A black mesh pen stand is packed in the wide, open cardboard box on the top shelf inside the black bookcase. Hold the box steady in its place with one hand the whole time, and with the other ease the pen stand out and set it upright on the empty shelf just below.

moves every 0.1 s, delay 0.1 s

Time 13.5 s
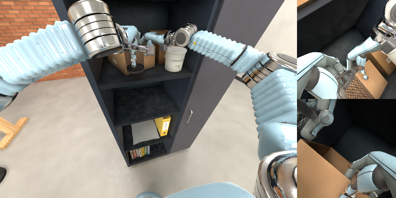C541 R492544399472592528435461565000t517577624i524594626m506594626r489592622l473595605e584534314 L484536356504591541494541409083t516463628i525364628m506363627r489368622l473366607e409532288

L508545481498502501500e500526500
L506542484e500524499
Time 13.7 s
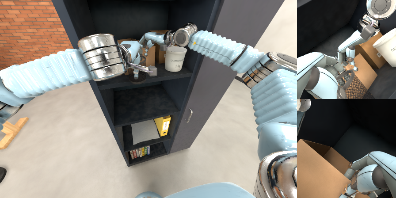C541 R492544399473592528435461565000t517577624i524594626m506594626r489592622l473595605e584534314 L486546351504592540493540409083t516463628i525364628m506363627r489368622l473366607e408537288

L505541486498501500500e500525498
R500499499500500501500 L505541489499502500500e500525496
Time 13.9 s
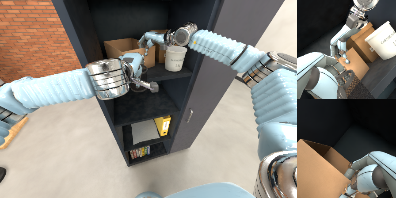C541 R492544399473592528435461565000t517577624i524594626m506594626r489592622l473595605e584533314 L488555348504592539492540408083t516463628i525364628m506363627r489368622l473366607e408542288

R500500499 L503544491e499527494
L502544494499501500500e499528493
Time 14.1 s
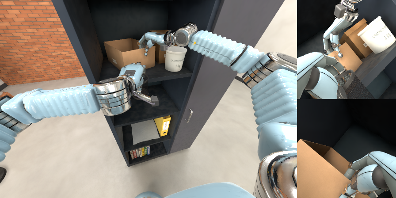C541 R492544399472592527435461565000t517577624i524594626m506594626r489592622l473595605e584534314 L489565346504592539491539408083t516463628i525364628m506363627r489368622l473366607e408548287

L502542497t499493501r500503501e500526493
L501540500499500500500e500524493
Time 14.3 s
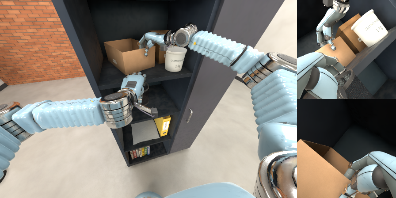C541 R492544399472592527435461565000t517577624i524594626m506594626r489592622l473595605e584534314 L489574345504592538491539408083t516463628i525364628m506363627r489368622l473366607e408555286

L499539503499500501500e500523492
L497538507499499501500e500519493
